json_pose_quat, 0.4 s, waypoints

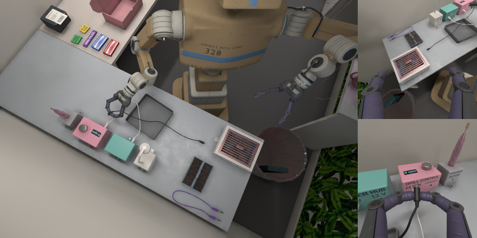R 313 -585 120, 58 -71 -40, -78 -63 0, 7, tips 0 -13 130, 0 11 131. L 372 155 309, 43 -53 -73, -83 -55 -9, 126, tips 0 75 146, 0 -74 147. Base. Camera 608 -254 1087, -25 3 -97, 4 100 2
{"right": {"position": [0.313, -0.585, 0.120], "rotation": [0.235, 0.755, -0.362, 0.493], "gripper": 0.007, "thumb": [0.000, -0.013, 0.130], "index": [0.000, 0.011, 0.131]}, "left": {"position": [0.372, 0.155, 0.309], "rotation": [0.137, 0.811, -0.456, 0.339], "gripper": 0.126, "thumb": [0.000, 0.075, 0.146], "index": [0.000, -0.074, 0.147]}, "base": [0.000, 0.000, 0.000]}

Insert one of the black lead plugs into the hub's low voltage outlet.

{"right": {"position": [0.367, -0.529, 0.066], "rotation": [0.125, 0.866, -0.276, 0.397], "gripper": 0.000, "thumb": [0.000, 0.001, 0.121], "index": [0.000, -0.010, 0.118]}, "left": {"position": [0.372, 0.154, 0.310], "rotation": [0.137, 0.811, -0.456, 0.340]}}
